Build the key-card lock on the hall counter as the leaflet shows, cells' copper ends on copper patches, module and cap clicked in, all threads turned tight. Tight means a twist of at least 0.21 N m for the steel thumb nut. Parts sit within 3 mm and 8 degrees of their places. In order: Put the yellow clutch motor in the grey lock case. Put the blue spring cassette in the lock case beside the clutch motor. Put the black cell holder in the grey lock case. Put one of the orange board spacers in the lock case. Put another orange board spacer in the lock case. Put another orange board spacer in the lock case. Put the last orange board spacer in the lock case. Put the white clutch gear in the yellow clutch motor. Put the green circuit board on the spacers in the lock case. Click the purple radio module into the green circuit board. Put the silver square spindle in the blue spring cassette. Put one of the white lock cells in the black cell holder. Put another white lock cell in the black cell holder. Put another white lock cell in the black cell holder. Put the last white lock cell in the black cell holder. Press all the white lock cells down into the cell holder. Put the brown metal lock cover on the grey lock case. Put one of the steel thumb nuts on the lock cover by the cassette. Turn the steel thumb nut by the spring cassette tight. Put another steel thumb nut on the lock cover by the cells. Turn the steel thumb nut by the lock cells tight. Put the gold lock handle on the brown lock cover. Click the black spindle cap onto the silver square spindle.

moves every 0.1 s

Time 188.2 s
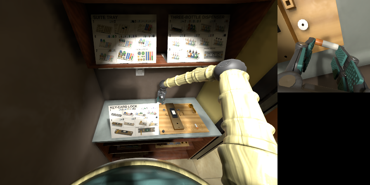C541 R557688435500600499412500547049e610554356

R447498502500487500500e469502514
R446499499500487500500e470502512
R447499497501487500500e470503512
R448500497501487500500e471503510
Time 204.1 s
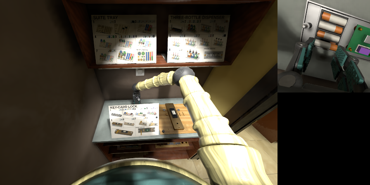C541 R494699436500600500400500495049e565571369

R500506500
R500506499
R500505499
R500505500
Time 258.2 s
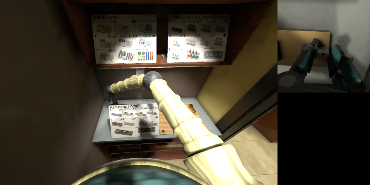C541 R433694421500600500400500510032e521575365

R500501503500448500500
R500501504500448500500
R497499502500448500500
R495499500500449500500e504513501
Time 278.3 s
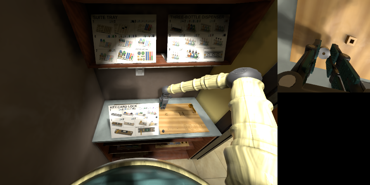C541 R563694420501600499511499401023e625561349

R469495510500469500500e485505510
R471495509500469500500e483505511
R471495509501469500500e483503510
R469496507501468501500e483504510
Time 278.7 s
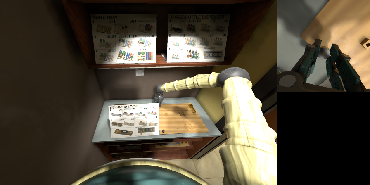C541 R550692424501600500556500417023e618563353

R468495506500468500500e484505509
R469494504500468500500
R469495501500468500500
R469496498500468500500e484504508
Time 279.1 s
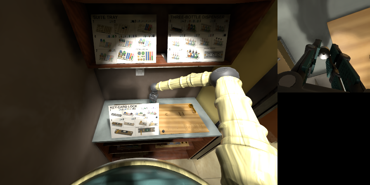C541 R537690425501600500588499453023e610565357

R469496497500468500500e485503507
R469495497500469500500e484501507
R469495497500469500500e484503507
R468495496500468500500e484505507
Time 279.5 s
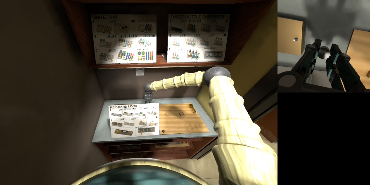C541 R523688424501600500600499499023e603566360

R469495496500469500500
R469495497500470501500
R472497497500472501500
R481505498500480500500
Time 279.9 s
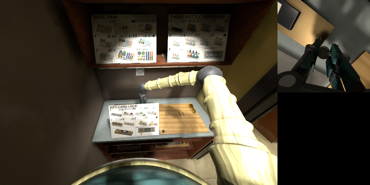C541 R511687422500600500591500542023e596567363

R490512499500489500500e493511503
R496510499
hold
hold
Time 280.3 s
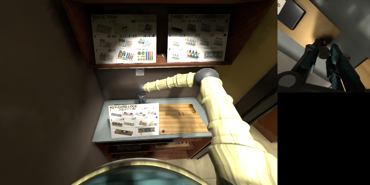C541 R509690422500600500588500547023e594570364

hold
hold
hold
R499500501
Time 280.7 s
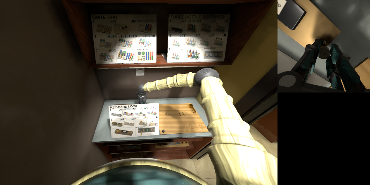C541 R509690422500600500588500547023e594570364

R497500502
R496500503
R496500504500499499500
R497501504
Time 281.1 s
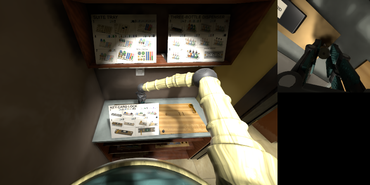C541 R508691424501600500588499548023e592570365

R497501503
R497500503
R496500503
R496502502
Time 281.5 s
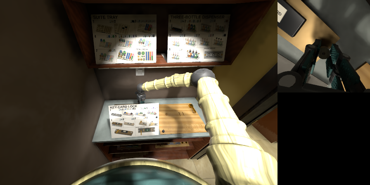C541 R506691425501600500588499548023e590571365

R498503501
R500504501
R501505500
R501507500
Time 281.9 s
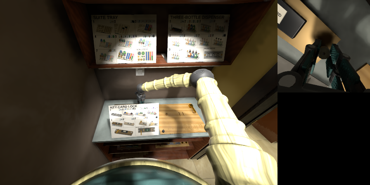C541 R506692426501600501588499548023e589572366

R501509500
R500501501500500500500
hold
R500501500
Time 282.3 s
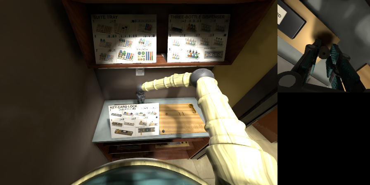C541 R506692426501600500588499548023e589571365

hold
hold
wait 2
R501500499
R502500499
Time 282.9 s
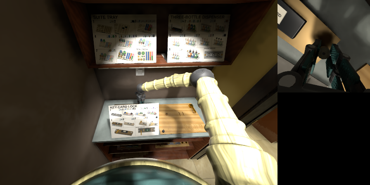C541 R506692425501600501588499548023e589571365

R501501500
R500502500
R500504499
R500504500
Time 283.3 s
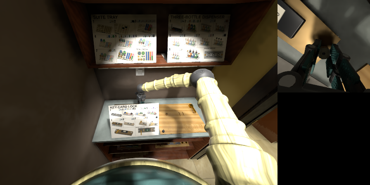C541 R506693425501600501588499548023e589572365

R500504500
R500503500
hold
hold
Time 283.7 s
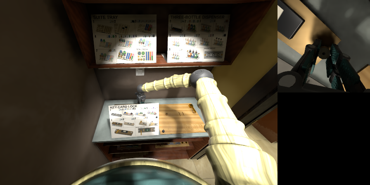C541 R506694426501600501588499548023e589572366

R500501500499514500500
R500502499499529500500
R499502499500540500500e481477503
R500501499500548500500e473469504
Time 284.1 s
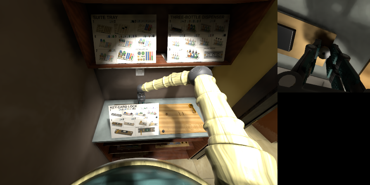C541 R506694426500600500600500503023e585568366

R500501500500552500500
R500501500500552500500
R500501500500552500500e487488501
R500501500500552499500
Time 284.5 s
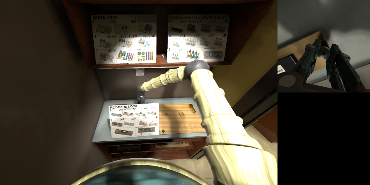C541 R506694426500600500572500431023e577560367

R500501500500553499500e486488500
R500501500500554500500
R500501500500555500500
R500501500500555499500e480487500
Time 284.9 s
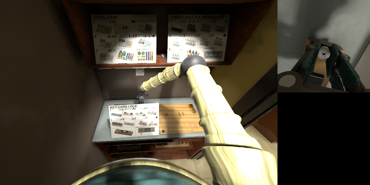C541 R506694426500600500509500400023e570554367

R500501500500554499500
R500501500500554500500
R500501500500554500500e475487499
R500501500500555499500
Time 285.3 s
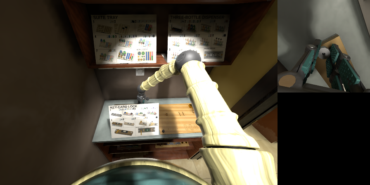C541 R506694426500600500426500433023e562548367

R500501500500555499500e474489498
R500501500500555499500
R500501500500554500500
R500501500500555500500
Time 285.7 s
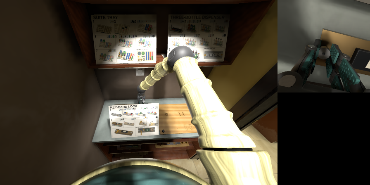C541 R506695425500600500400500509023e550542365

R500501500500555499500
R500501500500555499500e470494495
R500501500500554500500
R500501500500554500500
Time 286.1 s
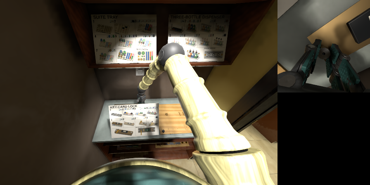C541 R506694425500600500440500580023e538539363

R500501500500548499500e476498496
R500501500500539499500
R500501500500524500500
hold
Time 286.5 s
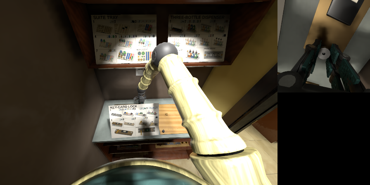C541 R506695425500600500485500599023e530538361

hold
R500500500500500500500
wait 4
R500500500500500500510
R500500500500500500509
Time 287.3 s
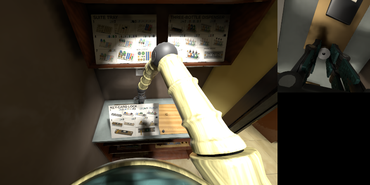C541 R506695425500600500485500599023e529538361

hold
hold
R500500499500492500500
R500501499500478500500
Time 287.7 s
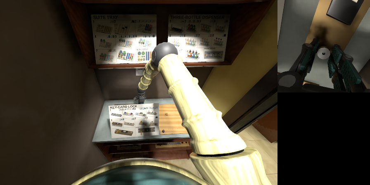C541 R506695425500600500484500599032e530538361

R500501499500464500500
R501500500499452500500
R500500500499445500500e532507507
R500500500500443500500
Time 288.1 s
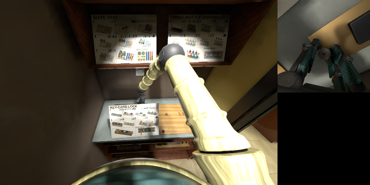C541 R507695425500600499423501564032e541540364

R500500500500443500500
R499500500500444500500e531511505
R500500500500444500500
R500500500500444500500
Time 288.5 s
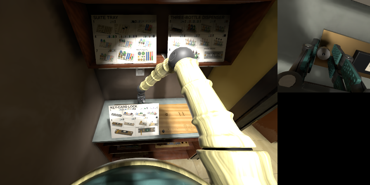C541 R507695425501600500401501484032e553544366

R500500499500443501500
R499500499499443500500e529517503
R499499500500444500500
R500500500500443500500
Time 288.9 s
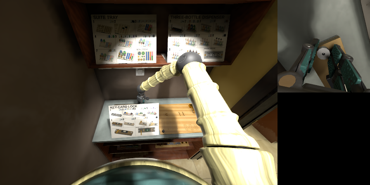C541 R506695425501600500439500421032e565550367

R500500500500444500500e522515501
R500500500500446500500
R500500500499446500500
R500500500499446500500e518516500
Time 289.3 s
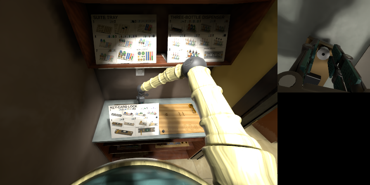C541 R506695425501600500528499404032e573556367

R499500499500446501500
R500500499500447501500
R500500499500448500500e513512499
R499501500500448500500e516519499
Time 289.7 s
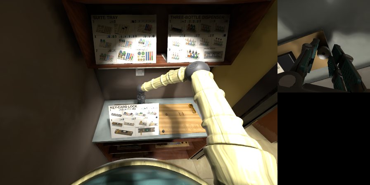C541 R506695425500600500589499454032e580562367

R500500500500448500500
R501500500500449500500e511513499
R499500500500449500500e520526497
R499500499500454500500e520529497
